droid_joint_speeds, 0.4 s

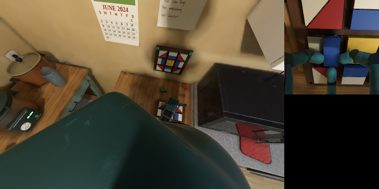R joints -25 2 96 -6 -60 -164, 422 157 35, -4 5 -100, -98 -20 3, 26, tips 0 -25 137, 21 12 137, -13 7 133. Torso joints 831. Base. Head 54 62. Camera 68 52 846, 27 37 -89, 81 -59 0

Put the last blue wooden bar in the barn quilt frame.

[-0.05, -0.01, -0.04, -0.12, 0.07, 0.06, 0.93, 0.000, 0.000, 0.000, 0.000, 0.000, 0.000, 0.004, 0.001, 0.000, 0.000, 0.000, 0.000, 0.000, 0.00, 0.00]
